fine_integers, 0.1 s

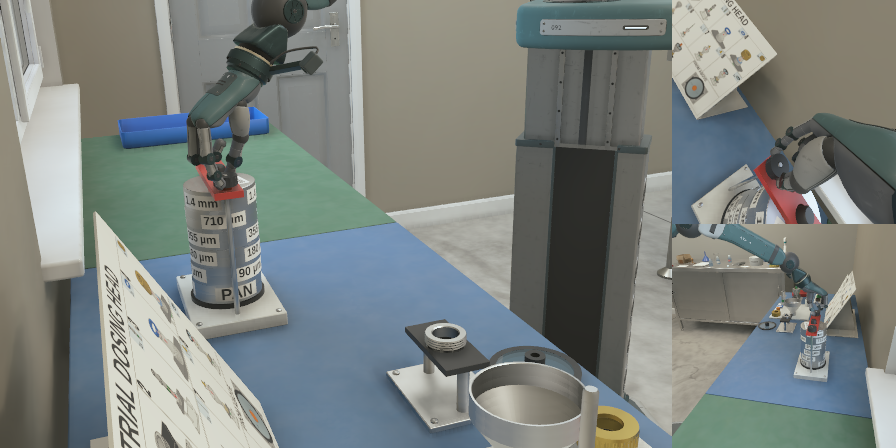R 749 -352 227, 0 0 -100, 88 -47 0, 6, tips 0 31 124, 28 60 125, 6 45 77. Base. Camera 1553 210 494, -85 -42 -33, -43 90 -4
74897,-35236,22700,-26952,-16138,7,602,19,3135,12352,2816,6007,12524,649,4466,7693,0,0,0

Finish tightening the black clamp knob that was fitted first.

74819,-35302,22750,-26985,-16097,37,0,1617,4085,12051,1998,5019,12022,649,4465,7614,-3,0,5
